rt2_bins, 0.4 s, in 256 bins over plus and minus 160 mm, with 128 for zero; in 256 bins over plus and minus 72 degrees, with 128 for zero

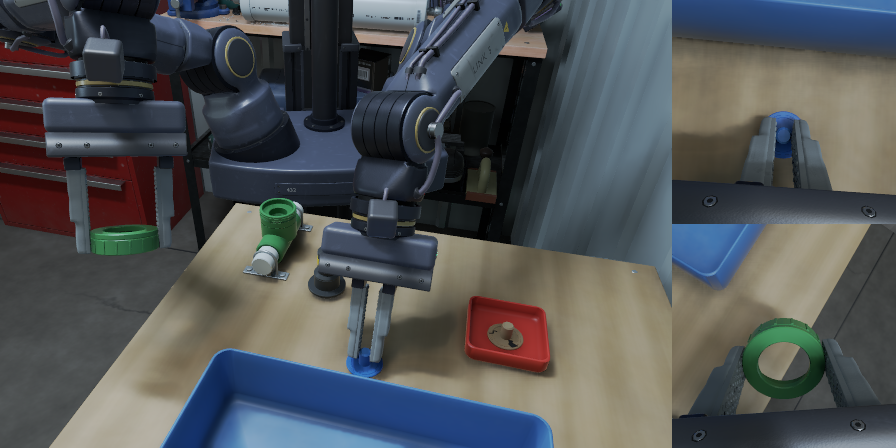R 613 -236 151, 43 -3 -90, 26 -95 16, 56. L 651 -13 26, 43 -15 -89, -34 -94 0, 12. Camera 1014 -87 433, -82 9 -57, 10 99 2

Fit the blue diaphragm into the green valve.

0 128 128 128 128 128 128 147 127 128 134 128 128 128 255
